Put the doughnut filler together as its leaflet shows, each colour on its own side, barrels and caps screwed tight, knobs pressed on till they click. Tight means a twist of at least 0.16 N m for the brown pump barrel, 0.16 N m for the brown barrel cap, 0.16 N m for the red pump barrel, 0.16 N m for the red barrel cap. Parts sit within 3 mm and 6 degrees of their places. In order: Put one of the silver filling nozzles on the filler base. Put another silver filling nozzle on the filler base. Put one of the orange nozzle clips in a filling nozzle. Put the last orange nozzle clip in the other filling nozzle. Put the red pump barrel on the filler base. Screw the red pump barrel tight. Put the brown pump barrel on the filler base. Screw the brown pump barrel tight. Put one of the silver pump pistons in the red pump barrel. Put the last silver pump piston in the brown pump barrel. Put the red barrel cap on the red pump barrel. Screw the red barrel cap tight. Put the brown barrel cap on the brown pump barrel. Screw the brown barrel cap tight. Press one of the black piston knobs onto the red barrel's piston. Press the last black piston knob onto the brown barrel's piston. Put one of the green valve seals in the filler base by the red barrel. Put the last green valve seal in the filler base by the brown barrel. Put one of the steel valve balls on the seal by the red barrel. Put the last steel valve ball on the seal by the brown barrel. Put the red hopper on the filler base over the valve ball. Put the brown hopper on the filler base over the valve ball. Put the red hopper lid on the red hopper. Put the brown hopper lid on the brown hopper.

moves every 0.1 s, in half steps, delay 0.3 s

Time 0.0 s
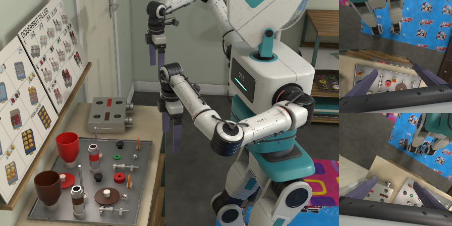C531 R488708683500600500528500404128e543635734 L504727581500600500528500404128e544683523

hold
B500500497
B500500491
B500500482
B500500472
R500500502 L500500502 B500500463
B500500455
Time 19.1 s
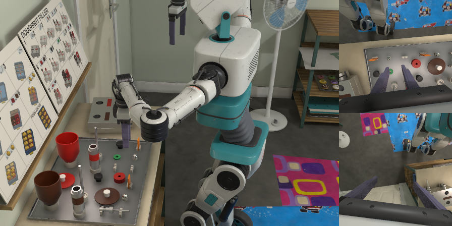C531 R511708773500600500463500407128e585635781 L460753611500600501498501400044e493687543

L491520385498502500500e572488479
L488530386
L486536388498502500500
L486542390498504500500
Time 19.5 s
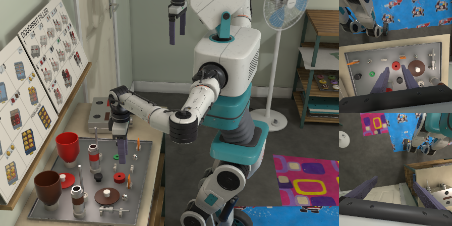C531 R511708773500600500463500407128e585635781 L459753585500600501496501400044e515681534

L486542394
L487540400498502502500
L489530427
L492518453
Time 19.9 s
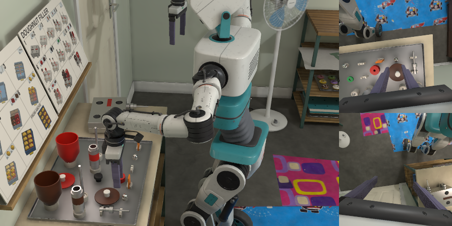C531 R511708773500600500463500407128e585635781 L456762557501600501493501400044e525678532

L496508478
hold
hold
hold
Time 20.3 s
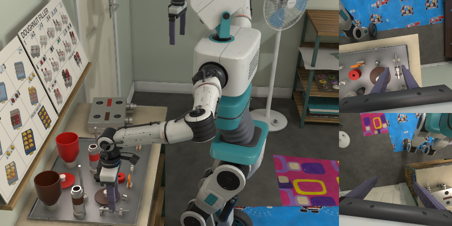C531 R511708773500600500463500407128e585635781 L454767543500600501493501400044e525678532

hold
hold
hold
L498500502
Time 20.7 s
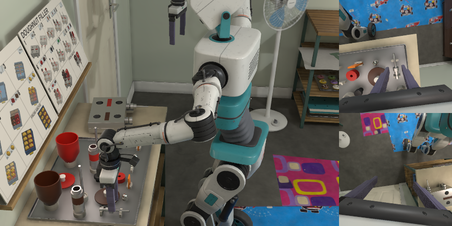C531 R511708773500600500463500407128e585635781 L454767542500600500493500400044e525678532

hold
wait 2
L500518500
L500536500
L498536498e488512501
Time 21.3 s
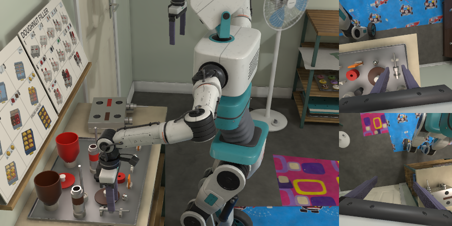C531 R511708773500600500463500407128e585635781 L454767542500600500493500400044e525678532

L498528498
L500514500
hold
L500500500
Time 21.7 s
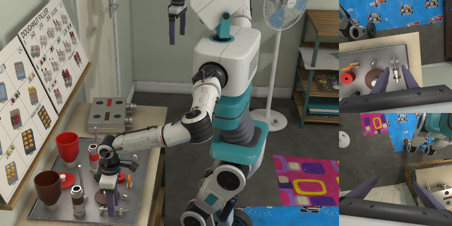C531 R511708773500600500463500407128e585635781 L454774542500600500493500400044e523679532

L500500500500500500460
L500500500500500500460
L500500500500500500460
L500500500500500500469
hold
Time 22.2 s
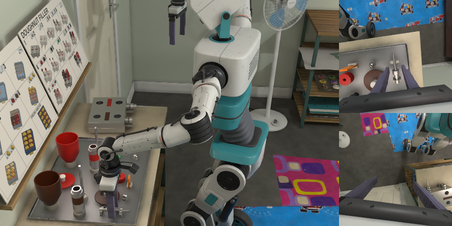C531 R511708773500600500463500407128e585635781 L454775542500600500493500400044e523680532

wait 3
L503478514
L505458535
L510452569
L515452594500498498500
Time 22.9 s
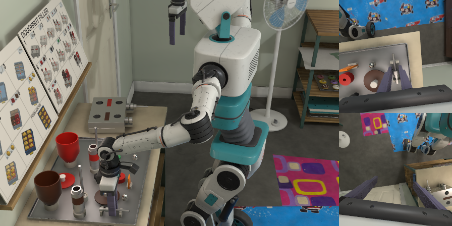C531 R511708773500600500463500407128e585635781 L454775542500600500493500400023e523680532

L518456606500496498500
L520460612
L520466614502498500500
L517472616502498500500
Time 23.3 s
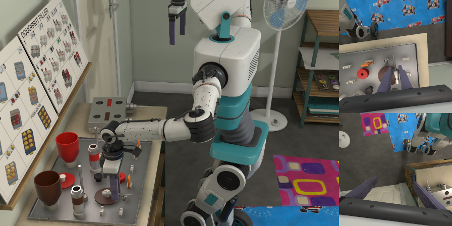C531 R511708773500600500463500407128e585635781 L456765556500600499493499400023e525679532

L517482616502498498500
L517492618502496498500
L517496618
L517498618500498500500
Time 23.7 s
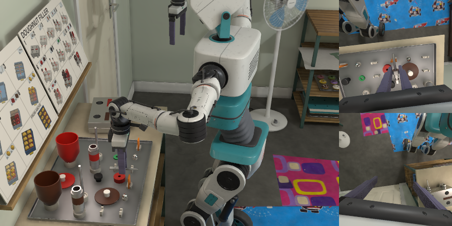C531 R511708773500600500463500407128e585635781 L460757584499600499496499400023e513681534

L517500618500498500500e398524557
L517500618502498500500
L515500618502496500500
L517500618
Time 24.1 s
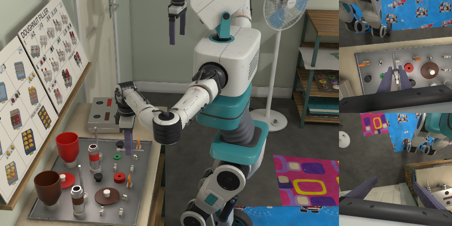C531 R511708773500600500463500407128e585635781 L464756608500600499498499400023e497687541

L517500620502498500500e418518605
L517500620502498500500e429514612
L517498618502498500500e443514617
L517500618502498500500e455510620
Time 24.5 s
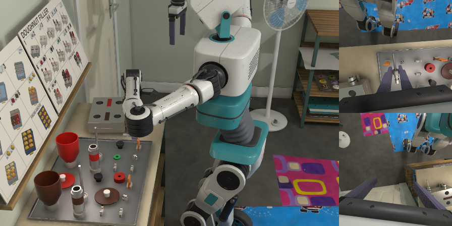C531 R511708773500600500463500407128e585635781 L467756634500600499500499400023e475692560

L517504618502496500500e467508621
L517508616e479510617
L515536600502498500500e493522598
L511564575502496500500e503534573
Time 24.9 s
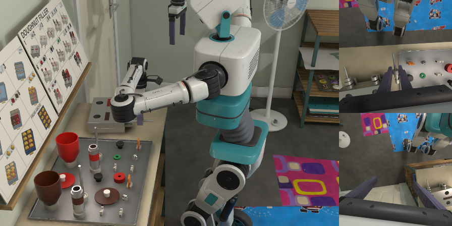C531 R511708773500600500463500407128e585635781 L471756661500600499502499400023e461695587

L506568543e507534537
L501556514
L498532500
hold
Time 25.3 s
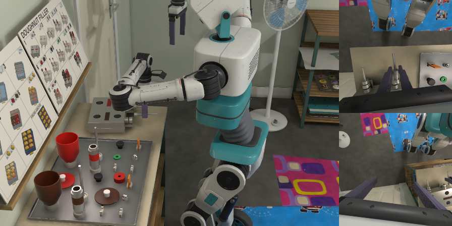C531 R511708773500600500463500407128e585635781 L475764683500600498504498400023e459699610

L500500500
hold
hold
L494500499
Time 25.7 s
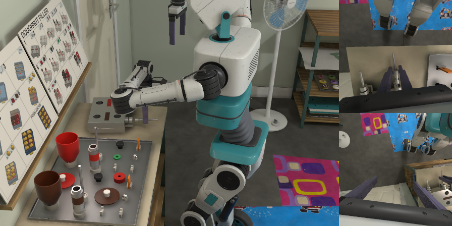C531 R511708773500600500463500407128e585635781 L475772684500600500505500400023e460703611

L490500499500500502500
L488500499
L488500499
L488498501
L488498501
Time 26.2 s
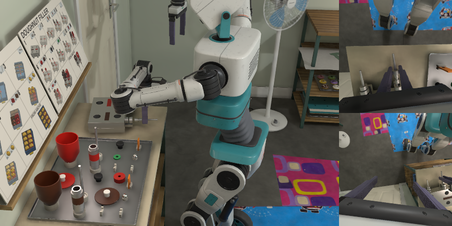C531 R511708773500600500463500407128e585635781 L474772685500600499505499400023e460703611

L488500499
L486500501
L490500501
L490500501
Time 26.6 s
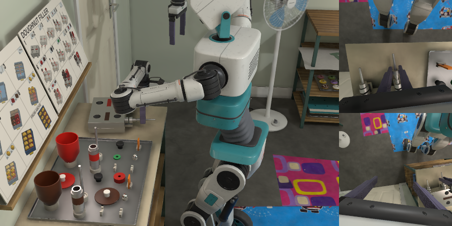C531 R511708773500600500463500407128e585635781 L472772684500600499505499400023e460703611

L488500501
L488500501
L488500501
L490500501
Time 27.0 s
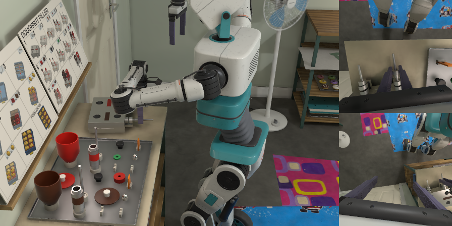C531 R511708773500600500463500407128e585635781 L468772684499600499505499400023e460702610

L490500501
L488500501
L486500501
L488500501
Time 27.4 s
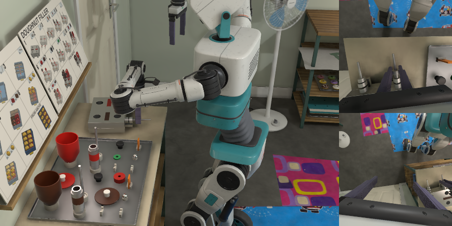C531 R511708773500600500463500407128e585635781 L466772684500600499505499400023e460702610

L488500501
L492500499
hold
hold
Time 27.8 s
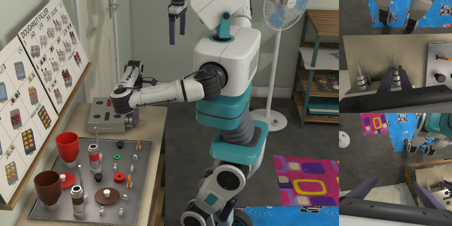C531 R511708773500600500463500407128e585635781 L463772684499600499505499400023e460702610

L496500502500500502517
hold
L498500502
L500500500
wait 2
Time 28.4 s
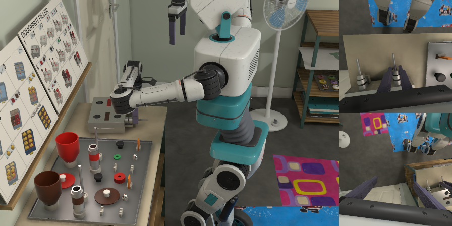C531 R511708773500600500463500407128e585635781 L463772684500600499505499400023e460702610

L500500500
L500500500
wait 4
L502500498
hold
hold
hold
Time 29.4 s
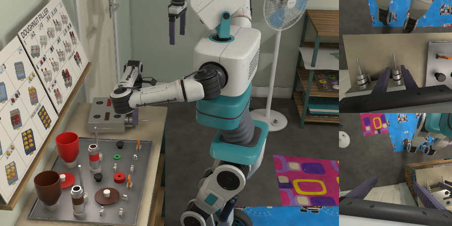C531 R511708773500600500463500407128e585635781 L463772684499600499505499400040e460702610

L501474494500500500506
L502446482
L505444444500504498500
L512458409500508498500e502470408
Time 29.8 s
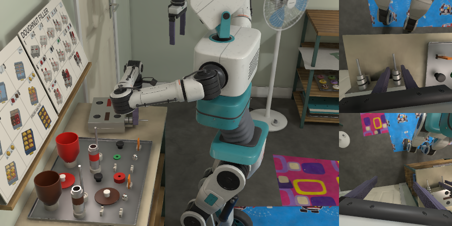C531 R511708773500600500463500407128e585635781 L464769683499600499505499400040e459701609

L514478387500508498500
L517492381500508498500
L517498381498510498500
L516502389498510498500
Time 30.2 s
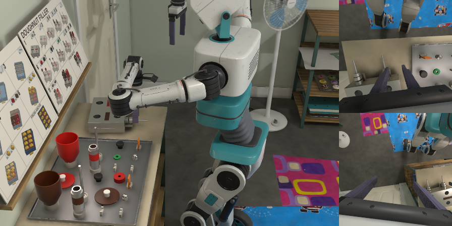C531 R511708773500600500463500407128e585635781 L465760669499600500501500400046e459696597

L512514417498508498500
L509522449
L504516476498502500500
L501506492
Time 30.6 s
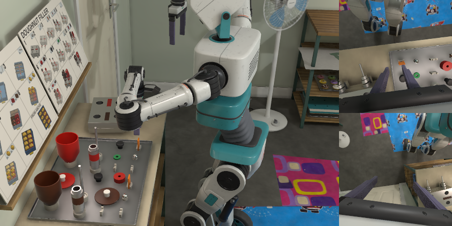C531 R511708773500600500463500407128e585636781 L469760644500600501494501400046e468694571

hold
L500500500
L500502502
L500516502
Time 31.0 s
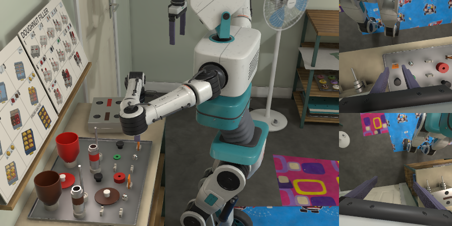C531 R511708773500600500463500407128e585636781 L470763639500600500492500400046e473695564

L500530500
L500532500
L500526500
L500514500
hold
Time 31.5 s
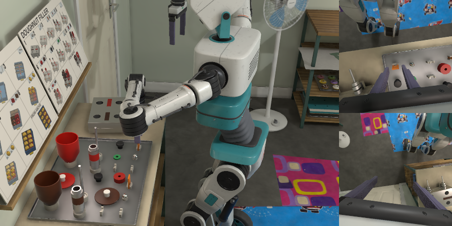C531 R511708773500600500463500407128e585635781 L470766640500600500492500400046e472696565

hold
L500500500500500500460
L500500500500500500460
L500500500500500500460
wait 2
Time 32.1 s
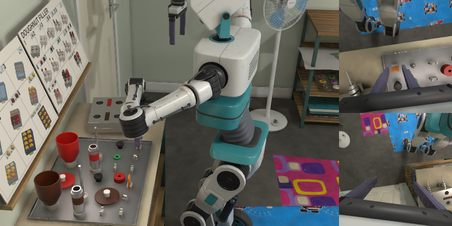C531 R511708773500600500463500407128e585635781 L470770640500600500492500400046e473697565

hold
hold
L500500500500500500467
hold
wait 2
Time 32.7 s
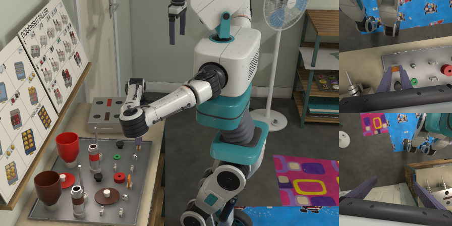C531 R511708773500600500463500407128e585635781 L470770640500600500492500400025e473697565

hold
L497482512
L493466530
L486464561500496500500e462488563
L482468589
L481470599500496500500
L481468601500494500500
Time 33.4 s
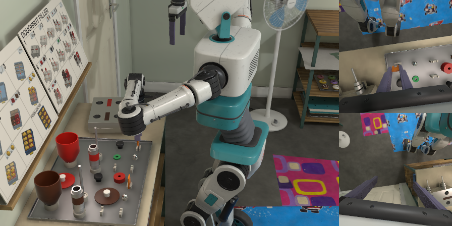C531 R511708773500600500463500407128e585635781 L469765644500600500493500400025e471697568

L481468601
L481468601502496502500
L479470600502494502500
L480474603
